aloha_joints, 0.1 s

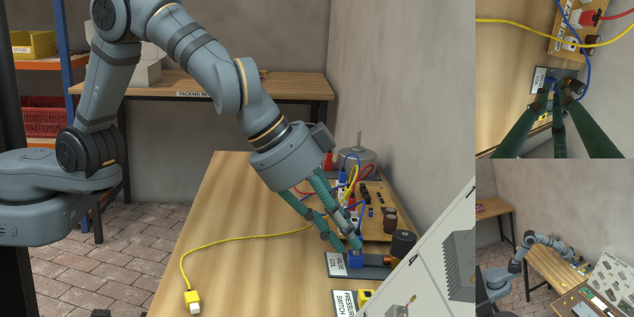R joints 11 20 20 103 29 34 -36, 690 -206 47, 60 0 -80, 42 85 32, 21. Torso joints 594. Base. Camera 567 -848 406, -7 94 -34, 100 8 1
[0.189, 0.342, 0.345, 1.793, 0.501, 0.601, -0.621, 0.16, 0.594, 0.000, 0.000, 0.000]

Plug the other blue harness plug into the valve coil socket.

[0.191, 0.337, 0.370, 1.809, 0.547, 0.564, -0.652, 0.09, 0.594, 0.000, 0.000, 0.000]
